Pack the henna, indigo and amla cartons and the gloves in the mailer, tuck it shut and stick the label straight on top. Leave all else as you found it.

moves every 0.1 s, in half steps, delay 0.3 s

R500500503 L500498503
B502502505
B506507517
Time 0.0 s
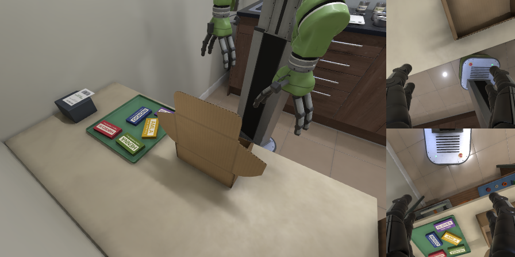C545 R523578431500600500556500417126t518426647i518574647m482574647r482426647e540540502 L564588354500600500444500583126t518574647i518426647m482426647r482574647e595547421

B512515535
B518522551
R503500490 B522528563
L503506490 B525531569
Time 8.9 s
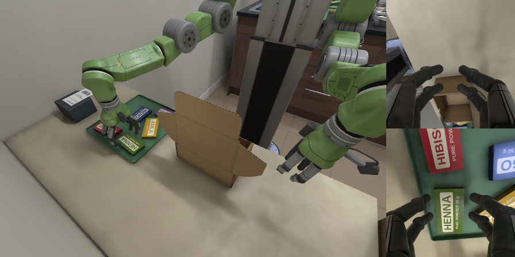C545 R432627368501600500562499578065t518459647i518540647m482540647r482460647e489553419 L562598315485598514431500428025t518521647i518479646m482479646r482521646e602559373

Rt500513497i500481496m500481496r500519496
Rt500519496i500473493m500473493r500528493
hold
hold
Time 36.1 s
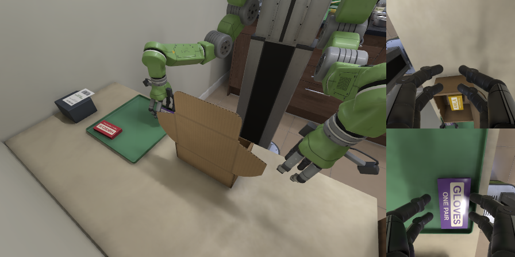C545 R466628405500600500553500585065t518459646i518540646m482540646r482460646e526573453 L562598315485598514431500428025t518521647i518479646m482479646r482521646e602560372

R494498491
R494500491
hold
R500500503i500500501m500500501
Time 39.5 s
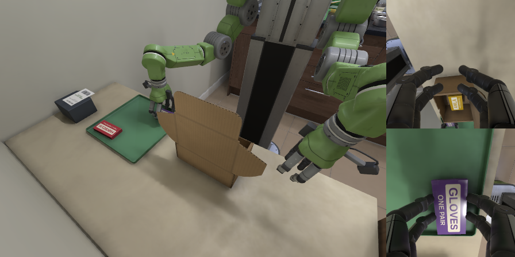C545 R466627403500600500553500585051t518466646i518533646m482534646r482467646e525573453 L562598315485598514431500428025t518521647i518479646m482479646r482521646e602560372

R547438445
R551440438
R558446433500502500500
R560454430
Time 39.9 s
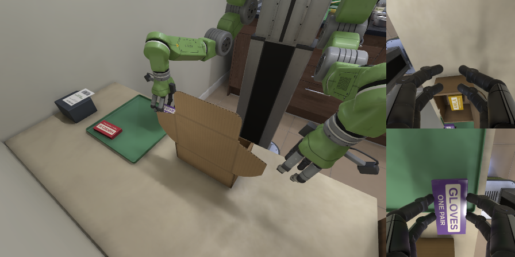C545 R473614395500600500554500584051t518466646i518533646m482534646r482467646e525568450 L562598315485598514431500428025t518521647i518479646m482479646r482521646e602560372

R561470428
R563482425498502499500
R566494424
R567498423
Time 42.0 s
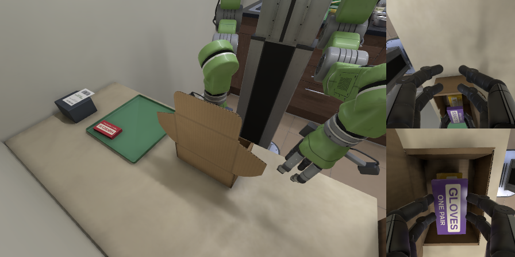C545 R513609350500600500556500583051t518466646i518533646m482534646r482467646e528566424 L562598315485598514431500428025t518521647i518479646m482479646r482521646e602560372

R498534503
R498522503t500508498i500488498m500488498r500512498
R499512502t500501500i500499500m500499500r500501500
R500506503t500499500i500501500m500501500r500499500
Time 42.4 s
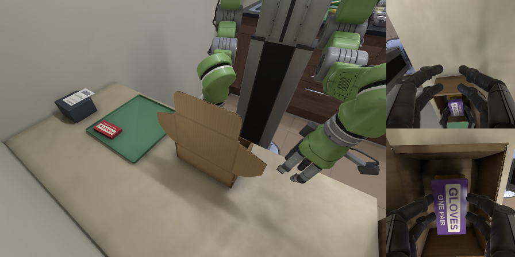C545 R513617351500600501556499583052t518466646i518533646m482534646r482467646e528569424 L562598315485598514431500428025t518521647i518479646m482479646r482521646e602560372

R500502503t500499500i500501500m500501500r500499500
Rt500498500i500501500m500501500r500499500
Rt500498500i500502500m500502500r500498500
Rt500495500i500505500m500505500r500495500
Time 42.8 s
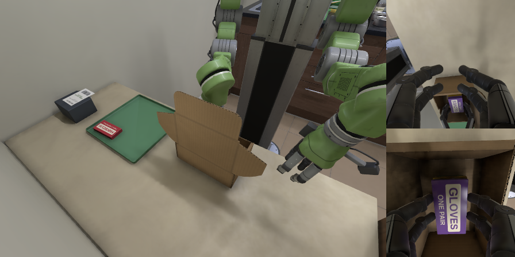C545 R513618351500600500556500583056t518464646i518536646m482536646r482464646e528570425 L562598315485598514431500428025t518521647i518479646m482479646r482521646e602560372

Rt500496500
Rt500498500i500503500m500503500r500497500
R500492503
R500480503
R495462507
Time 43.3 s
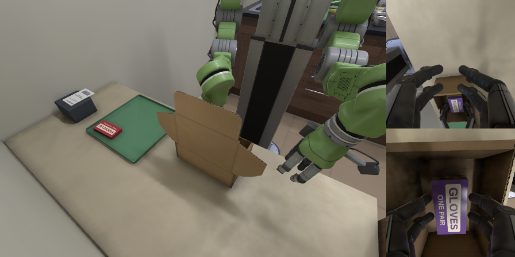C545 R513618351500600500556500583065t518459646i518540646m482540646r482460646e528570425 L562598315485598514431500428025t518521647i518479646m482479646r482521646e602560372

R486442512498502499500
R475426521497502498500t500506500i500494500m500494500r500506500 L500496503
R461418531497500498500t500511500i500489500m500489500r500511500 L498492503
R453418538498498496500t500512500i500488500m500488500r500512500 L489484505498496499500
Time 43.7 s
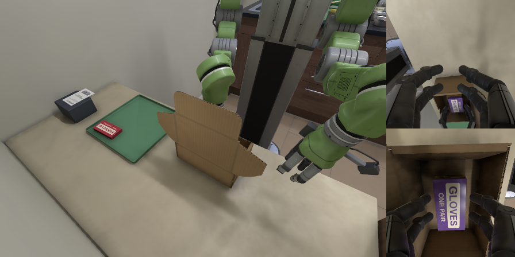C545 R512613351500600500556500583065t518460646i518540646m482540646r482460646e528568425 L562598315485598514431500428025t518521647i518479646m482479646r482521646e602560372

R450418543496500495500t500512500i500488500m500488500r500512500e488472506 L479470505498494499500e492472501
R447418543496500495500t500510500i500489500m500489500r500511500 L471454506496492499500
R445418539496500495500t500504499i500494499m500494499r500506499 L464440506494488498500
R441422531497500493500t500501500i500499500m500499500r500501500 L458434507495486497500
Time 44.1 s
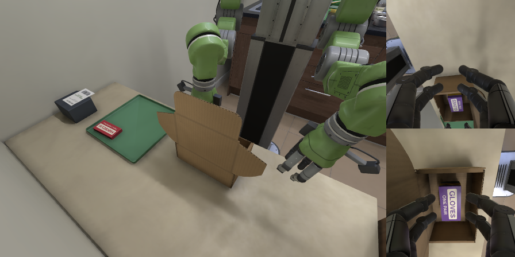C545 R503595359503600497557501582041t518472646i518529646m482529646r482471646e525560429 L560595315485598514432500426025t518521647i518479646m482479646r482521646e601557373

R438430518496500495500i500500501m500500501r500500501 L458432507495486497500
R455456505498500496500t500507499i500491498m500491498r500509498 L468448504497490498500
R480482500t500501500i500499500m500499500r500501500 L483474503
R497496500500500500500t500502500i500495499m500496499r500505499
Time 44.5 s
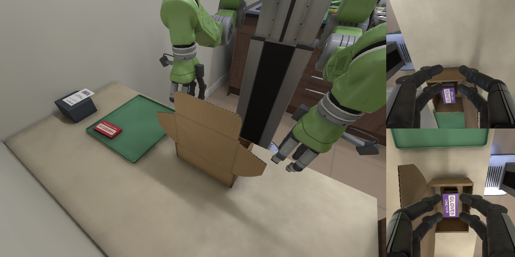C545 R493581364507600493557502582031t518477646i518523646m482524646r482477646e520547431 L553584316486599509438499421025t518521647i518479646m482479646r482521646e597547372

Rt500498501i500502501m500502501r500498501
Rm500501501
R503500502
R500500500 L499498502
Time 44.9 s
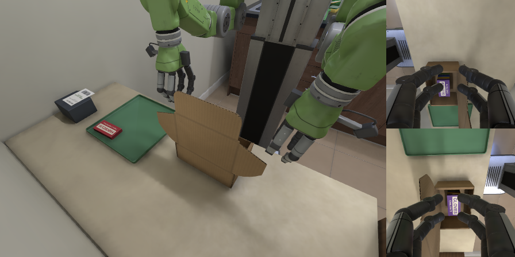C545 R488577364508599493557501582024t518479646i518519646m482520646r482481646e519545431 L549579316487599508441499420025t518521647i518479646m482479646r482521646e596545372

R491498496 L490496500
R481494489498500499500 L481492499498498499500
R466492478497500498500 L468486497498496499500
R456490471497500498500 L457482494498496499500
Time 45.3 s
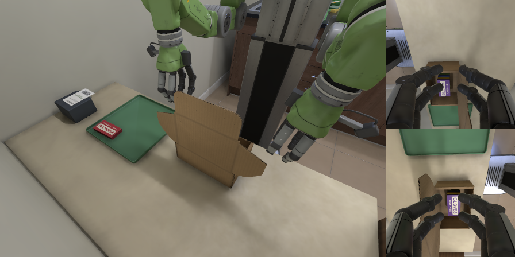C545 R488577364508599493557502582026t518479647i518520646m482521647r482480646e518545430 L549579316487599508441498420025t518521647i518479646m482479646r482521646e596545372

R453494469497500498500 L453486496498496499500
R461502472t500503500i500498500m500497500r500502500e473492473 L458496497497496500500t500497500i500502500m500502500r500498500e475492490
R477520484497500500500t500505500i500496500m500495500r500504500e483504486 L473516500t500495500i500504500m500504500r500496500e485504497
R494532491t500505500e497516498 L486530502497498500500e494514501
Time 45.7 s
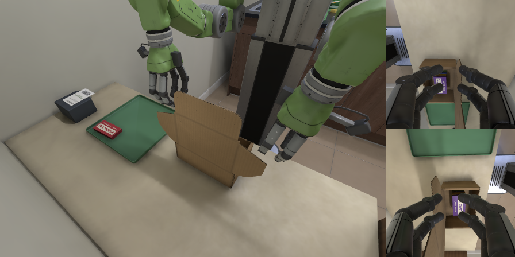C545 R481576359509599492556502583026t518479647i518520646m482521647r482480646e512543424 L542576315487599507442498418025t518521647i518479646m482479646r482521646e591542369

R505542496497500500500t500505500i500496500m500495500r500504500e502528501 L495542507t500496500i500504500m500504500r500496500e497514500
R507540497t500504499i500495499m500495499r500505499e500514500 L497540505t500497499i500504499m500504499r500496499e499528502
R506534499t500511496i500484494m500484494r500516494 L498534503t500490496i500514495m500514495r500486495
R503520500t500504500i500497500m500496500r500503500 L498520503t500496500i500503500m500503500r500497500
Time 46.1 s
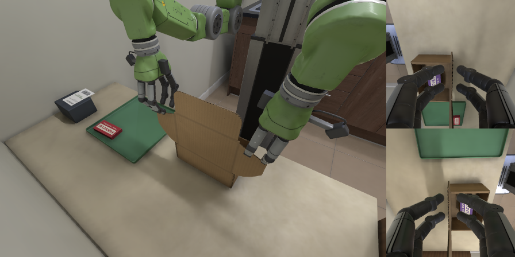C545 R477582355510599490556502583017t518484647i518517646m482516647r482483646e511545422 L536581314488599506444498417016t518516646i518483646m482483646r482517646e589543369

R503508500t500502501i500498501m500498501r500502501 L499506502i500502501m500502501r500498501
Rt500499501i500501501m500500501r500500501 Lt500505502i500499503m500494503r500506503
Rt500511495i500484493m500484493r500516493 Lt500504501i500502501
Rt500520489i500472484m500472483r500528484 Li500504501
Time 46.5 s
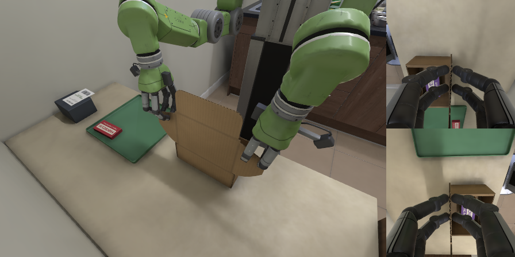C545 R477586354510599490556502583003t518491645i518509644m482509645r482491645e511547423 L536586315488599505444497417003t518510645i518491644m482490644r482510644e589547370

Rt500499501i500502501m500501501r500499501 Li500505500
Rt500506497i500491496m500489495r500511495 Li500505500
Rt500515492i500479488m500478487r500523487 Lt500492497i500510495m500511496r500489496
R500498503t500521488i500471482m500470481r500530481 Lt500483492i500521487m500524488r500476488
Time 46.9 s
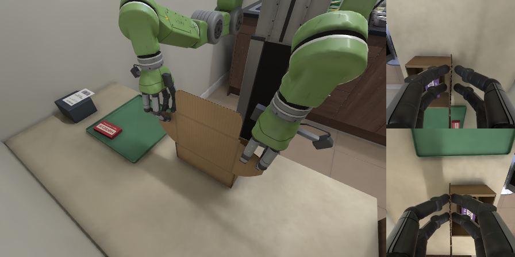C545 R478587354510599490556503583000t518493645i518506644m482506644r482492645e511547423 L536587315488599505444497417006t518514647i518492647m482486647r482514647e589548370

Lt500476487i500530478m500534480r500466480
Ri500473483 Li500530479m500526484r500472483
Rt500519489 Lt500480489i500529480m500525485r500473484
Rm500472482
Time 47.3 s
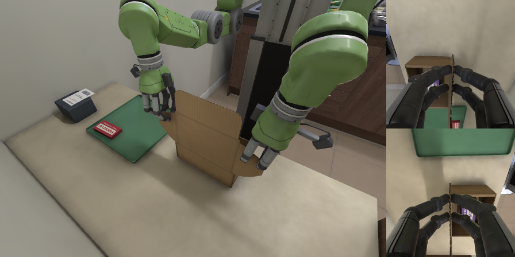C545 R478587354510599490556503583000t518493645i518506644m482506644r482493645e511547423 L536587315488599505444497417000t518509645i518497644m482495643r482507644e589548370

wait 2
R502498504500506500500 L504498505500494500500
R503498507500514500500 L504498508502486501500
R507498510500526500500 L506498512502476501500
R511498513500534500500 L508498513499466502500
R512498514498538499500 L508498516499462502500
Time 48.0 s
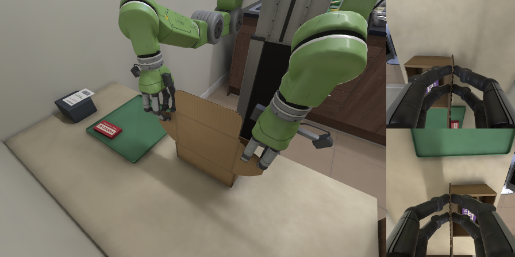C545 R478587355510599489561502579000t518493645i518506644m482506644r482493644e512547423 L536587315487599505450498414000t518509645i518497644m482495643r482508644e590548370

R512498514498540499500 L507498517502460501500
R513498512498540499500 L506500516502460501500
R513500509500540500500 L504500515502460501500
R514500508501540498500 L503500517502460501500
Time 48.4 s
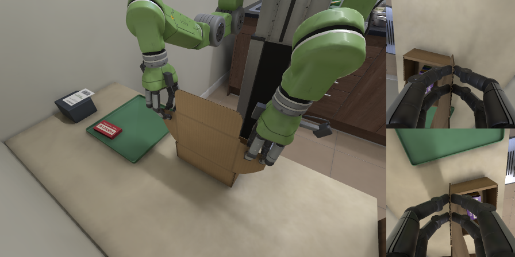C545 R480587357507599487578503562000t518493645i518506644m482506644r482493644e514551427 L537587318485599501471497404000t518509645i518497644m482494643r482507644e592548374

R514498508500540497500 L502498518502460501500
R517498507498540499500 L502498518500460500500
R517498507498540499500 L500498517499460502500
R518500506498540499500e511508508 L497500518500460503500
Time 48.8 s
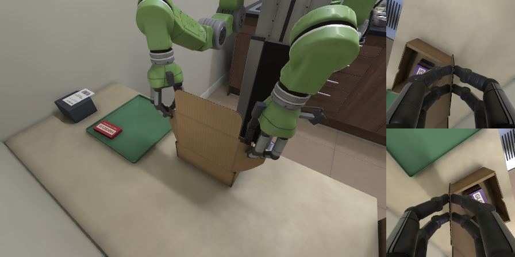C545 R483587358503599485594502535000t518493645i518506644m482506644r482493644e517555429 L538587321485599497503498400000t518509645i518497644m482494643r482507644e594549378

R517500504498540499500e513502506 L497500518502460501500i500528481m500526484r500475485
R518498503500540500500e510506503 L496500517502460501500
R517498500500540497500e508510499 L496500517502460501500
R517500500500540497500 L496500517502460501500
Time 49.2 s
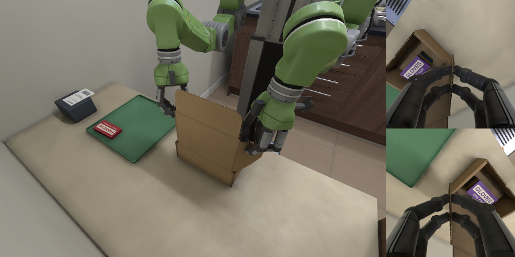C545 R485587359500599484599502510000t518493645i518506644m482506644r482493644e519557431 L537587324486599494527498404000t518509645i518497644m482494643r482507644e596548382

R517498500498540499500 L494498515500460503500
R517498500498540499500e510502500 L492498514499460502500
R517498497498540499500 L491498516499460502500
R517498497497538500500 L492498514499462502500
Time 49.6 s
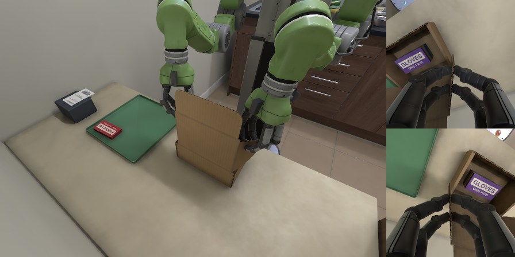C545 R488587359496599484598501482000t518493645i518506644m482506644r482493644e521559431 L536587326487599490553499415000t518509645i518497644m482494643r482507644e596549385

R517502500496538502500 L493502517499462504500
R519504504490534503500 L496504519494466508500
R521508508485530507500 L501510523487470511500
R523512516477524511500 L507514527481476516500
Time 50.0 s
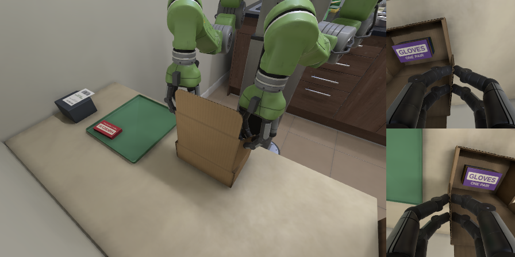C545 R491587358491598485589501455000t518493645i518506644m482506644r482493644e524561431 L534587329489598486575499434000t518509645i518497644m482494643r482507644e596549387

R524518522474518513500 L511518530477482518500
R523522526471510516500 L515522530475490521500
R520526527472504519500 L516526529472496522500
R519528526470502521500 L517528527469498522500
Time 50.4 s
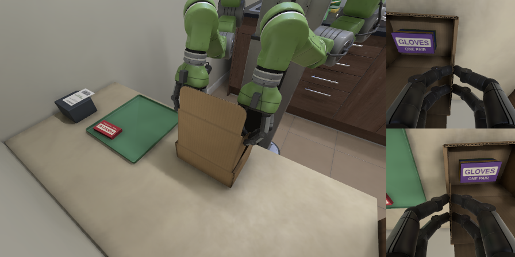C545 R495590360481594473580499440000t518493645i518506644m482506644r482493644e529571440 L535590334483595472585500448000t518509645i518497644m482495643r482507644e604555395

R519530526469500520500 L516530526469500520500
R517532524469500520500 L517532524469502520500
R515534523468500521500 L517534522468502521500
R512536521469500522500 L515536520468500521500
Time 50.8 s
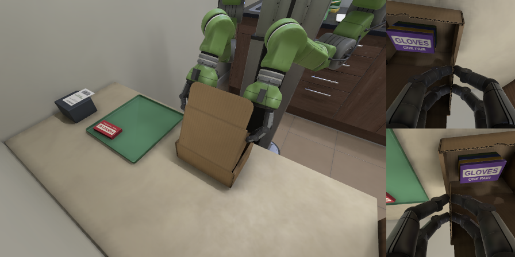C545 R499595365468583455579497439000t518493645i518506644m482506644r482493644e535581458 L538594339470583453587503450000t518509645i518497644m482495643r482507644e619564407

R512538518469498522500 L513538519469500520500
R510538517469498520500 L513538516469500520500
R510538514470500518500 L510538514470500521500
R507532510477500515500 L507530510476502517500
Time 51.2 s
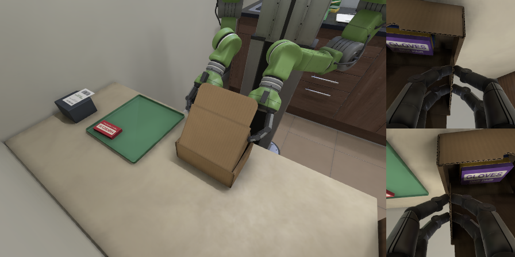C545 R501601369456566439579496439000t518493645i518506644m482506644r482494644e538585479 L540601342459566437586504449000t518509645i518497644m482494643r482507644e635569414

R507524507484498513500 L504522508483502510500
Re496494519 L502512504491500506500e513566499
hold
R500502500500500500500
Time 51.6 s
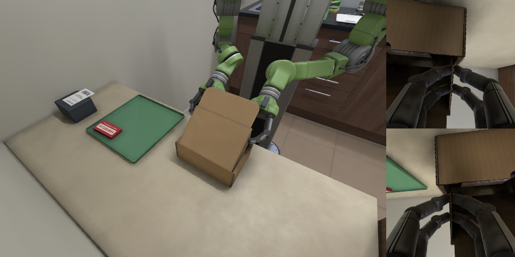C545 R503606371450550429580495440000t518493645i518506644m482506644r482493644e537584492 L542606344452550427585505448000t518509645i518497644m482495643r482507644e644571415

hold
hold
hold
hold
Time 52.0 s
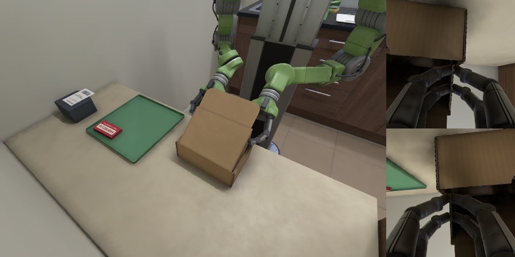C545 R503607371450548428580495440000t518493645i518506644m482506644r482494644e537583492 L542607344452548427585505448000t518509645i518497644m482495643r482507644e645579415

Rt500510495i500486493m500484492r500515492 L500500500501502498500t500489495i500515492m500514493r500486494
R500500500502498501500t500499500i500499500m500499500r500501500 L500500500500502497500t500501500i500501500m500501500r500499500
R499500502503496502500i500501500m500501500r500499500 L501498498498502496500i500499500m500499500r500501500
R497498500505496503500t500499500i500502500m500502500r500499500 L501496498498504496500t500501500i500499500m500499500r500501500
R498496503505496503500t500499500i500502500m500502500r500499500 L503494500499504494500t500501499i500498499m500498499r500501499
R503492507505496503500t500498500i500502500m500502500r500498500 L507492505499504494500t500502500i500497500m500498500r500502500
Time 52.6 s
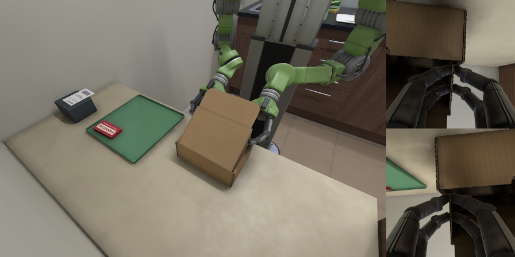C545 R503606371450548428581496441000t518491645i518507645m482507645r482491645e537583493 L542606344452548427585504447000t518512645i518496645m482493644r482509645e645579415

R510486517t500493500i500507501m500507501r500493500 L514486515t500504500i500496500m500496500r500503500
R517476527502498501500t500492501i500508502m500508501r500493501 L523480523500502497500t500503500i500497500r500503499
R527464534503498500500t500494501r500494501 L532474520503502495500t500501500i500497500r500502500
R535454537507500497500t500497501i500505501m500505501r500496501 L541470507510500493500t500501501i500492501m500495502r500504501
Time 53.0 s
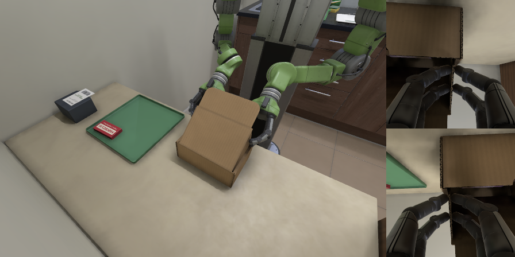C545 R503606372451550428582499443004t518489645i518509645m482509645r482490645e537582494 L543605345452550428583501445004t518513645i518493645m482492644r482511645e646578415

R543442533512500494500t500493501i500509501m500508501r500492501 L554468482519498487500t500506501i500487501m500490502r500509502
R546432525514500490500t500488500i500514500m500513500r500487500 L558470460526498481500t500507501i500488501m500490502
R543424511515502489500t500486500i500515500m500515500r500485500e478504448 L542474441528500481500i500492501m500492501r500507501
R540420499515502489500r500489500e491506457 L517478431528500481500e381556477
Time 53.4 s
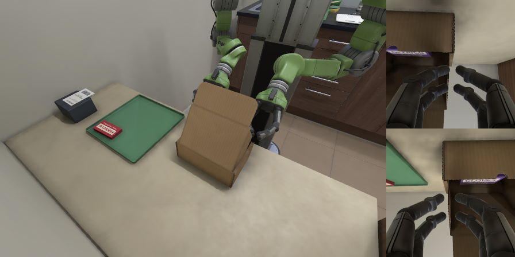C545 R510596380453554430583500444021t518481647i518518646m482518646r482482646e532579498 L552599347454557432583500444015t518517646i518485646m482485645r482516645e650573420

R537416482515500489500e512502400 L486486419530500479500e363564420
R531418470517500490500 L459492409530502479500t500501500
R523422455517500490500 L442494405530500479500
R512434452516500492500 L440496408528500481500
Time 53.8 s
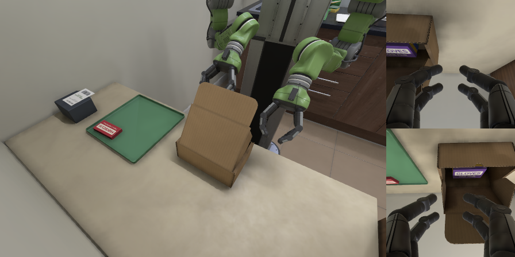C545 R518583382456562435583500444048t518468647i518532647m482532646r482469646e530578486 L557596336462572443583500444028t518522646i518478646m482478646r482522646e630580418

R502444450511500491500 L444494416527500483500
R493456451510500493500 L452494429523500485500
R491470461507500493500 L466496454515498489500
R493482475505500496500 L483498476507498493500
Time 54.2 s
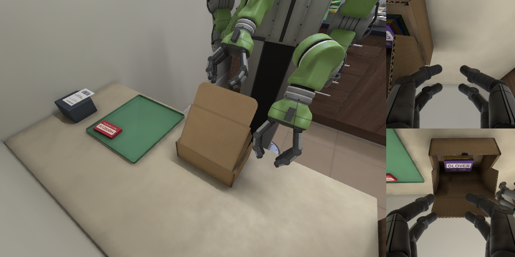C545 R522568373461572443583501444050t518467647i518533646m482533646r482467646e535574463 L546595317473587459583500444029t518523646i518478647m482478646r482523646e606574392

R497490490501500498500 L493500493
L499498502500500500500
hold
hold
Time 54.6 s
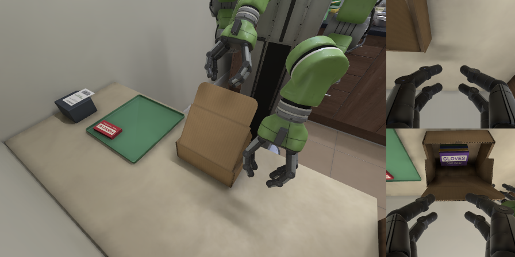C545 R520563365463576447583501444050t518467647i518533646m482533646r482467646e537569454 L540595308480593469583499444029t518523646i518478647m482478646r482523646e598569382

hold
L500500500
R502500501 L500500500
R503500500 L500502500
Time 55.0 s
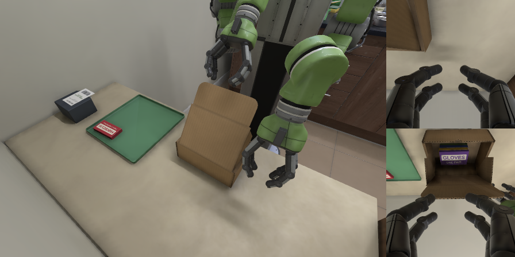C545 R520563366464576446583500444050t518467647i518533646m482533646r482467646e537569454 L540595308479593469583499444029t518523646i518478647m482478646r482523646e598569382

hold
hold
hold
R502504504
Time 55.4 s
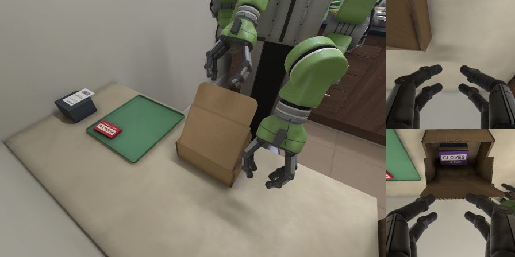C545 R520563365464576446583500444050t518467647i518533647m482533646r482467646e537569453 L540595308479593469583500444029t518523646i518478647m482478646r482523646e598569382

R504512505500502500500
R502526501
R497536493500502500500
R496540492 L499498502
R500540500497500500500 L496500502
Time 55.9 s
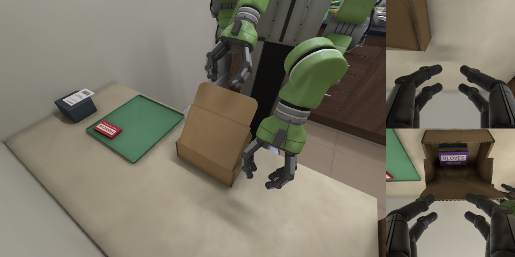C545 R520565366463576447582500443050t518467647i518533646m482533646r482467646e537571454 L540595308479593469583499444029t518523646i518478647m482478646r482523646e598569382

R510538517495500504500 L478502507504500498500
R520540531493500507500 L456506510509502494500
R524542539490500507500 L425508515514502490500
R525548537488500506500e478518575 L402514524518502488500
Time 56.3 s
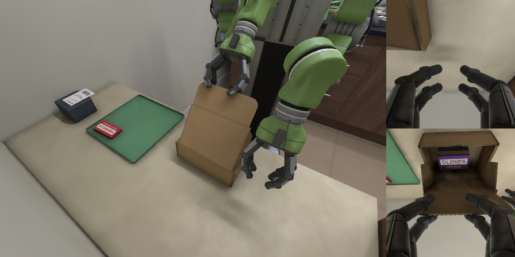C545 R520573364463576446582500443050t518467647i518533646m482533646r482467646e536576458 L539596308480593469583499444029t518523646i518478647m482478646r482523646e597569381

R523552536487500508500 L392518534516502487500
R523556533489500509500 L397522545514500490500
R521560532490500507500 L402524555512500494500
R519562528492500504500 L410526561508500496500
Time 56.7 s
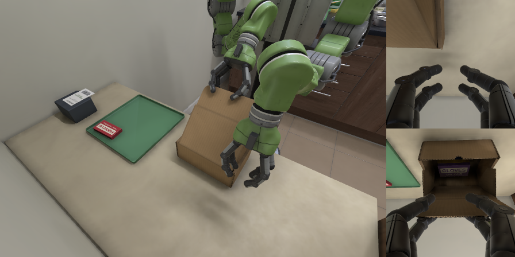C545 R525582371459569441582500443050t518467647i518533646m482533646r482467646e532580473 L523599312486597479582499443029t518523646i518478647m482478646r482523646e583561375

R519564526495498504500 L426536555504500498500
R518562523495498504500r500499500 L445546547503500500500
R515564520495500504500m500499500 L471554534
R511566515495500504500 L493554524
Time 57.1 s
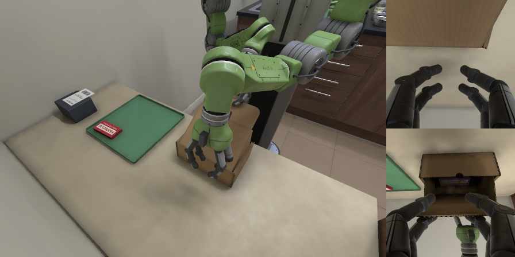C545 R529594377455563437582500442050t518467647i518533646m482533646r482467646e525581483 L504604323492599487582499443029t518523646i518478647m482478646r482523646e570556375

R509564511495500504500 L507542515
R509558509495498504500 L507526510
R505550503496498502500m500499501 L504512505
R500542500498500503500 L503506502
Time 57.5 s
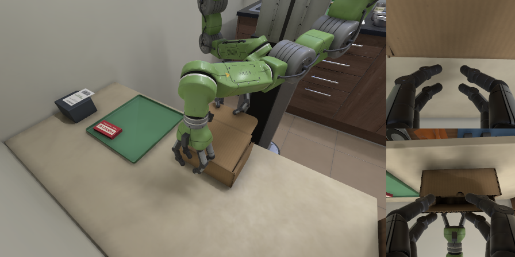C545 R531607381454559434582500442050t518467647i518533646m482533646r482467646e519582487 L498615329493599488582499443029t518523646i518478647m482478646r482523646e569559377

R498536496496500502500
R496534492495500504500
R493530490494500505500m500501500
R491524489493500507500r500501500
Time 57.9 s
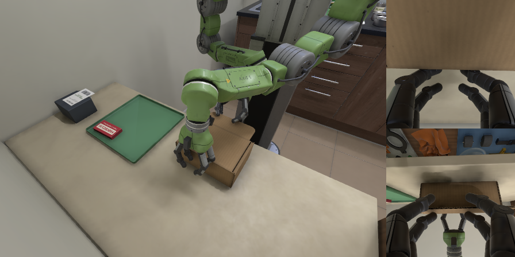C545 R531617381453556432582500443050t518467647i518533646m482532647r482467646e518583487 L499618330492599487582499443029t518523646i518478647m482478646r482523646e570560377

R493508490493500507500
R494490491493500507500 Li500499500
R496474492493500507500
R496464492493500507500
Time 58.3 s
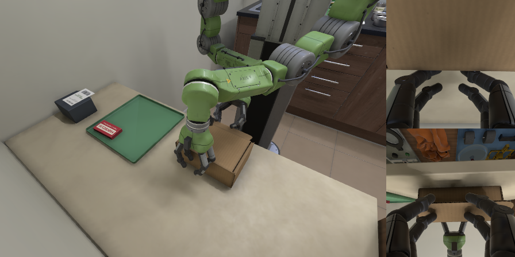C545 R530622379450549429582499443050t518467647i518533646m482532646r482467646e518584487 L499617330492599487582499443029t518523646i518478647m482478646r482523646e570560377

R495458489493500507500m500502501
R495456487491500506500
R492456484493502507500
R488456482494502505500r500499501
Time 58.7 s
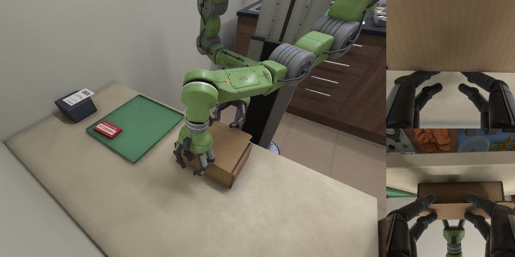C545 R529617378449545426582500443050t519467647i518533646m482532646r482467646e518583488 L498617329492599487582499443030t518523646i518477647m482478646r482523646e570560377

R488458479 Li500499500
R486460478i500500501
R485468477498500503500
R483478476m500503501 Lt501500500
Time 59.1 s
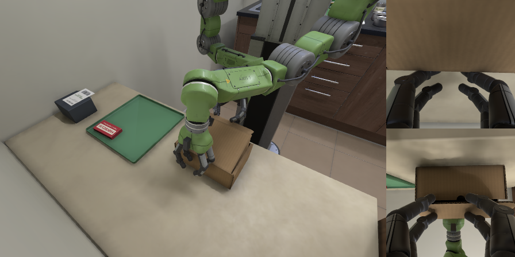C545 R527607375448539424582500443050t519467647i518533646m482532647r482467646e519583488 L498617329492599487582499443030t518523646i518477647m482478646r482523646e570560377

R484494474 Lt501500501
R484508474504502498500
R485514477514502490500i500500499m500503501
R487508481520502485500t499500500
